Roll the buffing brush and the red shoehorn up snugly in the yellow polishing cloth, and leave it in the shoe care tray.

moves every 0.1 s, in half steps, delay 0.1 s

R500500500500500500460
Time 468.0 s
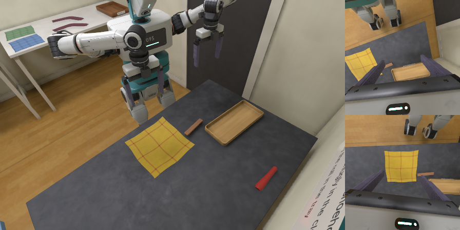C548 R468635396500600500585500553128e396580410 L540635463500600500584500553128e571580531

R510510503500508500460 L509506507500504500500
R525526507500518500460 L526514519500510500500
R545544510500530500500 L546522536500518500500
R561558514500542500500 L560530548500524500500
R568566517500548500460 L568536553500528500500
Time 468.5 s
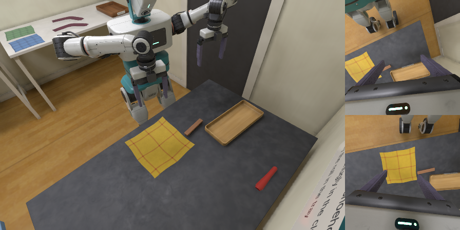C548 R475642397500600500593500537097e400581410 L547638469500600500590500545128e574584536

R570568517500548500472 L570536553500530500500
R570568517498548498500e566512502 L568536555500528498500e510542566
R570568517498548498500e566512506 L568536555502528498500e504540565
R568566519500550498500 L568534555502528498500e501540559
R570568517500550498500 L568534553500528500500
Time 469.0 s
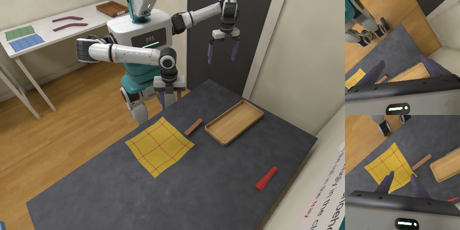C548 R495661402499600500600501492060e419584410 L566649484500600500598500519128e578597554

R570568517498548498500 L559530546500524500500
R568568517498548498500 L546524536500520498500
R568566517500548498500 L527514522500512498500
R568566517500548498500
R559558514500542500500
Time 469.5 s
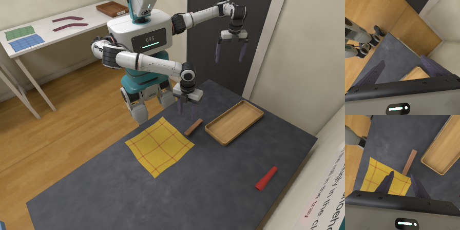C548 R514679407500600500585501448060e439594414 L578655494500600499600500501128e577606566

R545544510498532500500
R528524506498520498500
R510508503
L500500500
hold
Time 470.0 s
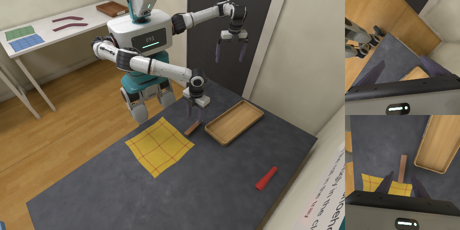C548 R522688409500600500572500431060e450602419 L578655493500600500600500501128e577606566

hold
R500514500
R500534502
R498554502
R498568502
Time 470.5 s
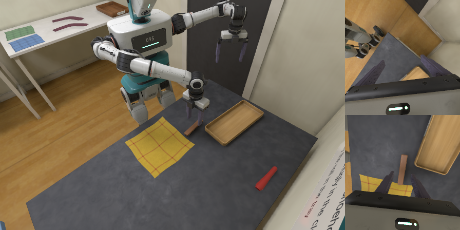C548 R522691409500600500572500431060e450604419 L578655494500600500600500501128e577606566

R498566502
R500548500e510524503
R500532498e509512505
R500526500e504512502
R500516502
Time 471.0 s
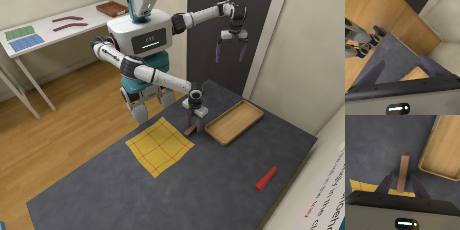C548 R522706410500600500573500431060e452611419 L578655494500600500600500501128e577606566

R500506500
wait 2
R500500500500500500460
R500498500500500500460
R500498500500500500460
R500500500
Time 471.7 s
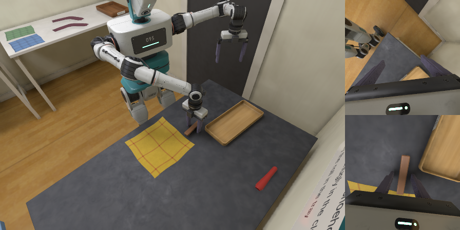C548 R522708410500600500573500431060e452613419 L578655494500600500600500501128e577606566

R500500500500500500460
R500500500500500500469
hold
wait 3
R500474500
R498446500
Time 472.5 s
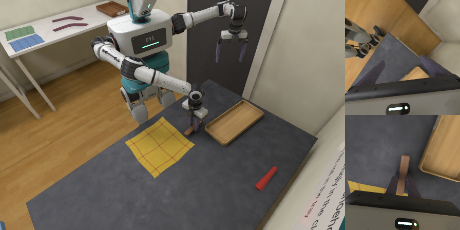C548 R522708410500600500573500431026e452613419 L578655494500600500600500501128e577606566

R489424494500502500500
R473422488500504500500
R445448477502504500500
R418480467502504502500
R406498462500504502500
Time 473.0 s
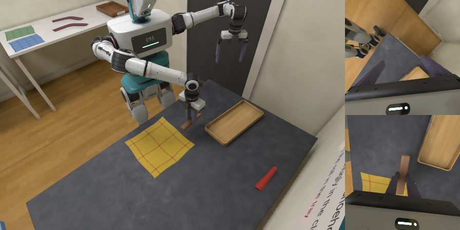C548 R515691407501600500571499430026e444601415 L578655494500600500600500501128e577606566

R406500462500506500500e419474469
R406500462e420476476
R406498462502504502500
R406498460502504502500
R410504462500504502500e415506483
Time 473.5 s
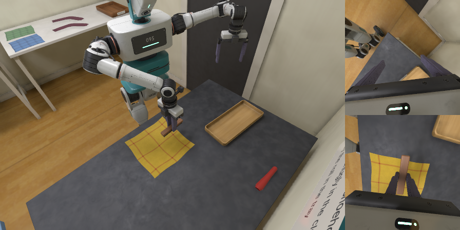C548 R489690396501600500568499427026e420594406 L578655494500600500600500501128e577606566

R423526468500504502500e427522485
R439552476500504502500e453536486
R466564485e481536490
R491562495500500500500e499538492
R500548498e507538493
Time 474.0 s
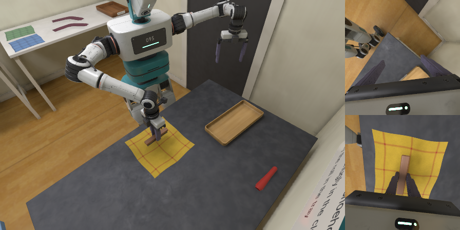C548 R471700389500600500566500424026e404600402 L578655493500600500600500501128e577606566

R502530500e501526496
R500514500e500512498
Re498502500
hold
hold
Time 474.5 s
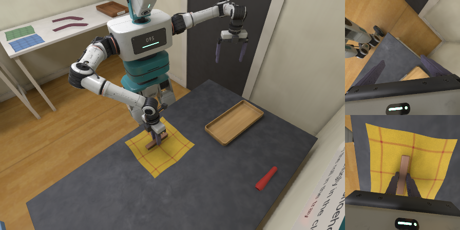C548 R471707389500600500566500425026e405606401 L578655494500600500600500501128e577606566

R500500500500500500534
hold
hold
hold
hold
hold
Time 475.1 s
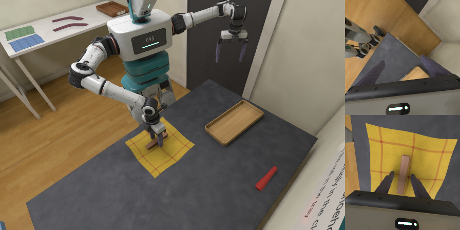C548 R471707389500600500566500425060e405606401 L578655494500600500600500501128e577606566

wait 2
R500478500
R500456500
R500434500
R500422502
R500416500
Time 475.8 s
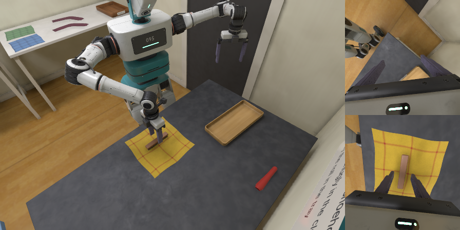C548 R471696389500600500566500425060e403602402 L578655494500600500600500501128e577606566

R500420500
R500434500
R500454502
R500476500
hold
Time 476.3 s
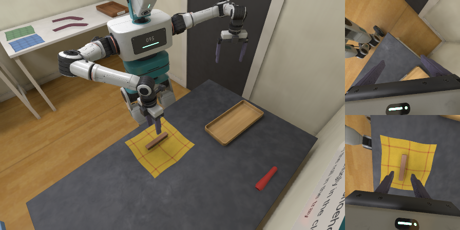C548 R471679389500600500566500425060e399594404 L578655494500600500600500501128e577606566

hold
hold
B500500498
B500500492
B500500484
B500500476
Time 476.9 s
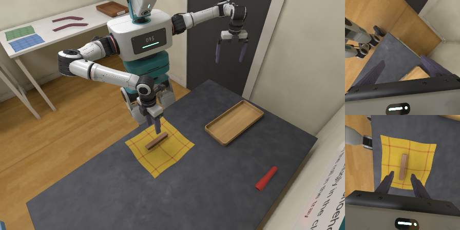C548 R470679388500600500565500424060e398594405 L578655492500600500600500500128e577606565

R498500500 L498500498 B500500468
B500500460
R498500500 B500500453
R498500500 B500500446
B500500440
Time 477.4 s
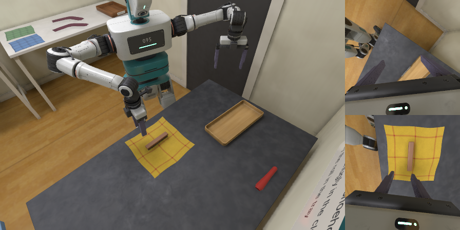C548 R452679387500600500554500416060e383594412 L573655475500600500599500487128e582606547

L500500498500502500500 B500500435
R500500500500502500500 B500500430
B500500426
R498500500 B500500423
B500500421
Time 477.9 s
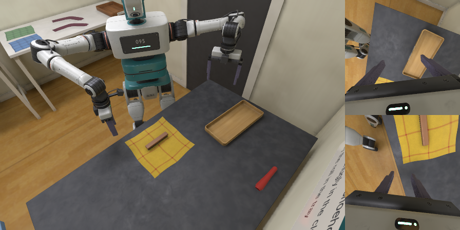C548 R421679389500600500533500406060e357594432 L559655447500600500593500464128e584606511

B500500419
B500500419
L498498500 B500500419
B500500420
L500500500 B500500422
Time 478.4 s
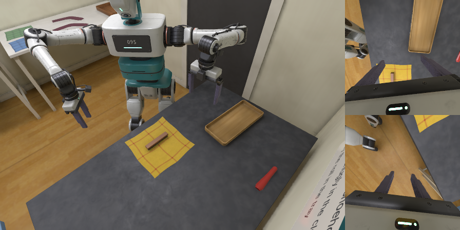C548 R382679402500600500503500400060e334594463 L532655416500600500578500438128e575606470

B500500426
B500500429
B500500433
B500500439
R502500500 B500500445
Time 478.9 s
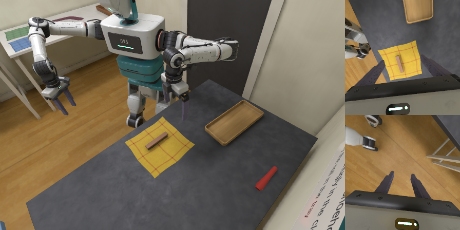C548 R349679428500600500472500404060e323594497 L495655395500600500555500416128e555606436

L502500500 B500500451
B500500458
L502500500 B500500466
R500500498 B500500474
L502500500 B500500482
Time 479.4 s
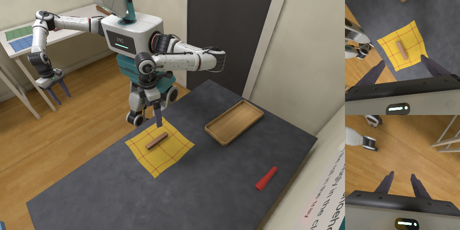C548 R334679447500600500455500411060e320594519 L472655388500600500539500408128e539606418

B500500490
R502500498500498500500 L502500500500498500500 B503500498
B511500507
R500500498 B524500516
B537501524
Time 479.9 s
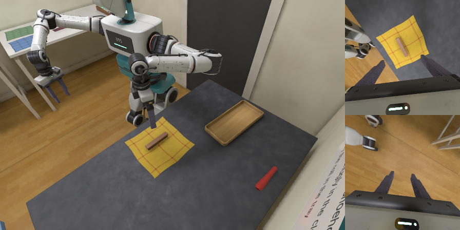C548 R331678448500600499454499411060e319594521 L468655387500600500538500407128e535606414

L499502496 B548501530
B556502535
R500500498 B560502538
B561502539
L502500500 B559502538
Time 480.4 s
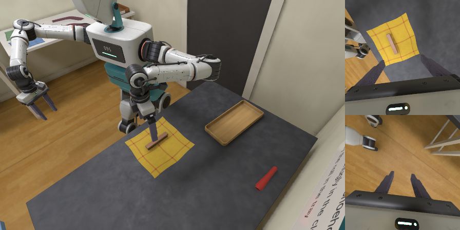C548 R326679413500600500464500407060e306594483 L469655368500600500548500412128e532606403

B553502535
B545502529
B535501522
B523500515
R498500504 L498498502
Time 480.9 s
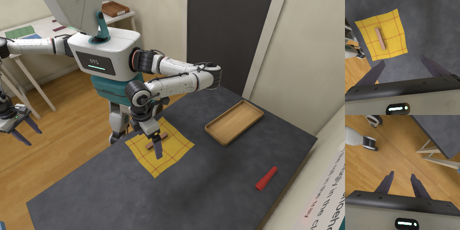C548 R325679376500600500476500403060e296594443 L472655348500600500559500419128e531606392

R499498504
hold
hold
hold
hold
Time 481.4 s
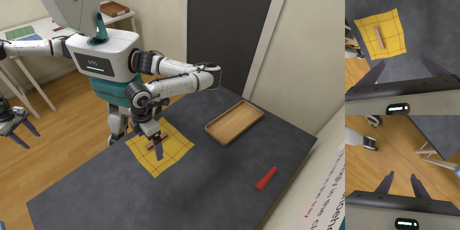C548 R325678374500600500477500403060e295594441 L473655348500600500559500420128e531606391

hold
R499498506500492500500 L522508499500502498500
R496496514500482502500 L549516498502504496500
R495494524498472504500 L575524500503508494500
R494492528498466504500 L591528498503510492500
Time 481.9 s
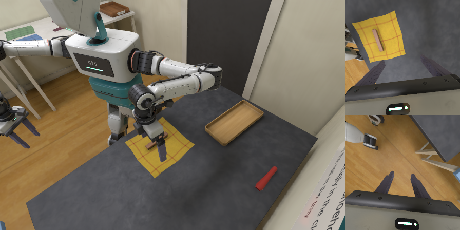C548 R324678375500600500484499401060e295594442 L478656347501600501558500419128e533608393

R494492529499464504500 L599532497503510490500
R494492529499464504500 L601532497503510490500
R492492529498464504500 L603532497503510490500
R494492529498464504500 L603532499504510488500
R494492529499464504500 L601532497504510488500
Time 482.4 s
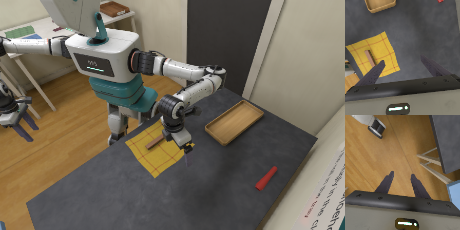C548 R323676383497600496517497402060e290594450 L504665346509600504550499413128e539617404

R494492529499464504500e490496529 L601532495503510490500
R492492529499464504500e490496531 L601532495503512490500
R494494531499462504500e488500533 L601532497504512488500e507520521
R494494529499462504500 L601532497504510488500
R494492529499464504500 L601532495503510490500
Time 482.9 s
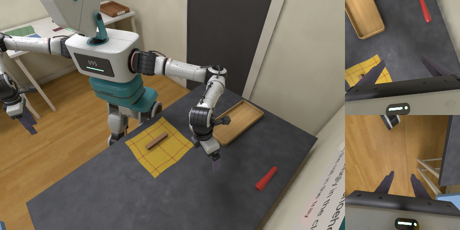C548 R321674391495600493551497414060e287593459 L533674346518598506540498409128e542623412

R494490529498464504500 L601532495503510490500
R494492529498464504500 L601530495501510490500
R494494529499464504500 L599530495501512490500
R494492528499464504500 L600532493503512490500
R494492528499464504500 L602532493504510488500e497498492
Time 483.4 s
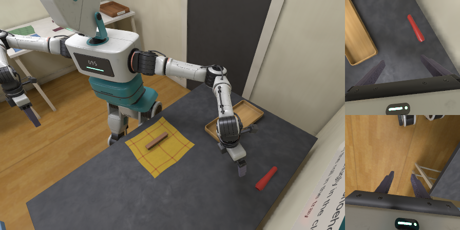C548 R319672399494599489577498437060e283596469 L561683345526596508531499405128e543623415

R494492528499466504500 L600530493502510488500e496502487
R495494522499472504500 L600530493501512490500
R498496516500480502500 L594528492501510490500
R499498508500490502500 L576524492501508492500
L552514491501506494500
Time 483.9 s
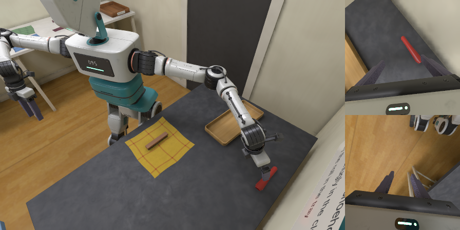C548 R318670405495599486592500461060e282599478 L588692344535593508522501402128e542622410

L527506493
L506502497498502498500
hold
hold
L500500498
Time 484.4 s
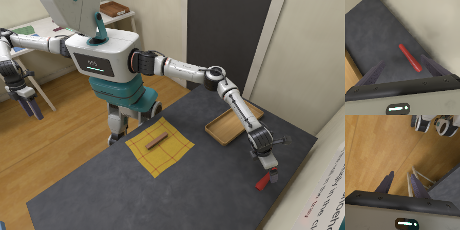C548 R318670406494599486593500463060e282599478 L595694344538592508519500402128e541620407

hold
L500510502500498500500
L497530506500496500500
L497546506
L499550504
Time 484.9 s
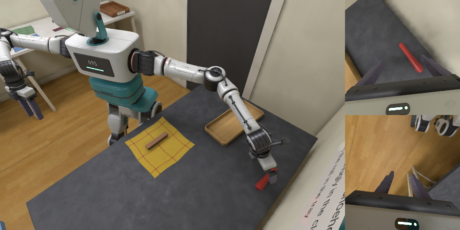C548 R318670406494599486593500462060e282599478 L595698344538592508521500402128e540620406

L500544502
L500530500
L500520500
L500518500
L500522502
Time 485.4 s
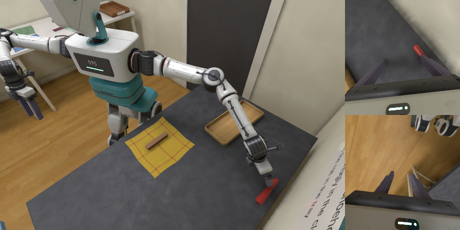C548 R318670406494599486593500462060e282599478 L595706344539592507521499402127e539620403

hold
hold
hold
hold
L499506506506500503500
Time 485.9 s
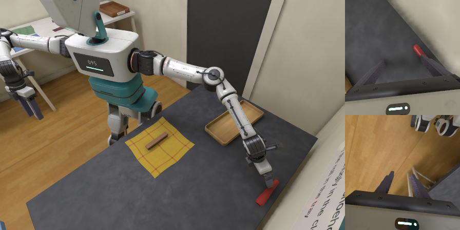C548 R318670406494599486593500462060e282599478 L595707343539592504520495402127e539620404

L500492502502500500500
L498468500504502499500
L497450496506502497500
L487460474506504497500
L480478453506506497500
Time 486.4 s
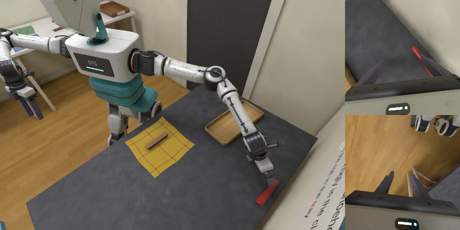C548 R318670406494599486593500462060e282599478 L595700342541591504519496402128e541621407

L479492447506506497500
L480500453504504497500
L487502472
hold
L500500500500500500500
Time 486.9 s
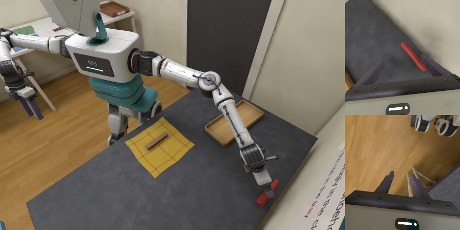C548 R318670405494599486593500462060e282599478 L590698331543590506515500401128e534617394

hold
L504502501
L520510501500504498500
L536518501501508496500
L534522502501508496500
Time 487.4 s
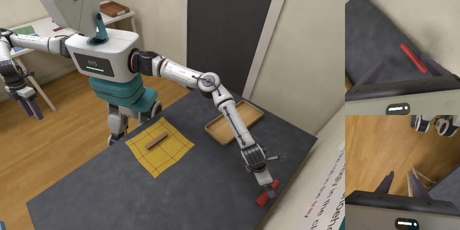C548 R318670406494599486593500462060e282599478 L593700331544590506513500401128e533618393

L522522501501506496500
L512522500500504498500
L504524501
L500522500
L500520500
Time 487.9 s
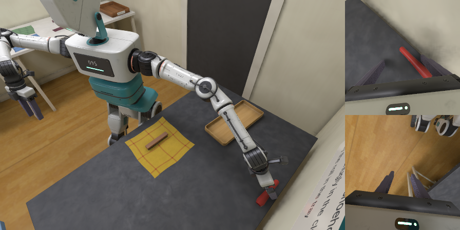C548 R318670406494599486593500462060e282599478 L597706331546589504509500400128e531621390

L500512500
L500506500
hold
hold
L489504505499492508460
L481500510498482516460
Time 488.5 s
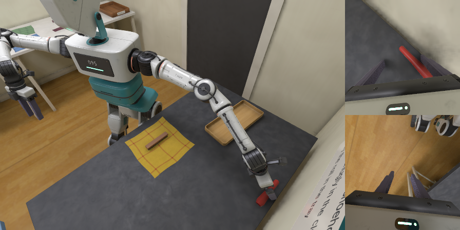C548 R318670406494599486593500462060e282599478 L597708331546589504510500400128e530622389

L470500512497474520460
L468500516495472522460
L468502516493472521460
L469502518493470521462
L467502518493470523500
